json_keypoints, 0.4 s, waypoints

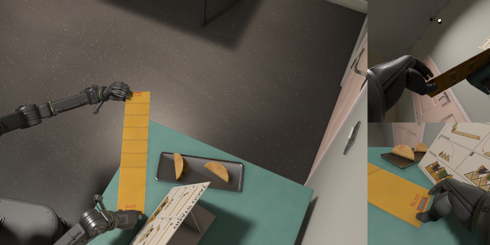R 652 65 13, -6 41 -91, 98 17 1, 37, tips 15 6 105, 13 75 106, 5 37 63, -8 33 56, -18 33 50. L 523 554 2, 98 -18 0, 0 0 -100, 17, tips 12 -24 104, 18 -52 105, 3 -55 105, -11 -55 102, -24 -57 92. Base. Camera 931 -433 1592, -8 49 -87, 99 17 0
{"right": {"points": [659.6, 15.7, 122.1, 623.9, 60.1, 12.7, 679.9, 70.0, 13.2], "thumb": [15.4, 6.3, 104.6], "index": [12.7, 74.6, 106.1], "middle": [4.9, 36.9, 62.6], "ring": [-8.3, 33.3, 55.7], "little": [-18.1, 33.2, 50.2]}, "left": {"points": [404.6, 575.5, 1.9, 522.7, 554.1, -16.6, 522.7, 554.0, 20.6], "thumb": [12.3, -23.8, 104.3], "index": [18.0, -52.4, 105.0], "middle": [3.0, -54.6, 105.1], "ring": [-10.6, -54.6, 102.4], "little": [-23.6, -56.6, 92.1]}, "base": [0.0, 0.0, 0.000]}

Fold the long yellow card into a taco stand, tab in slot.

{"right": {"points": [661.9, 16.7, 110.4, 621.1, 59.5, 1.5, 682.0, 70.2, 0.4], "thumb": [10.3, 0.1, 104.1], "index": [9.7, 72.7, 105.1], "middle": [4.7, 36.7, 62.7], "ring": [-8.3, 33.3, 55.6], "little": [-17.7, 32.7, 50.7]}, "left": {"points": [407.5, 576.3, 0.6, 525.6, 554.9, -11.7, 525.6, 554.8, 12.6], "thumb": [12.4, -30.1, 104.4], "index": [17.8, -45.3, 105.3], "middle": [3.0, -46.8, 105.2], "ring": [-10.6, -44.9, 102.5], "little": [-22.6, -46.8, 92.1]}}
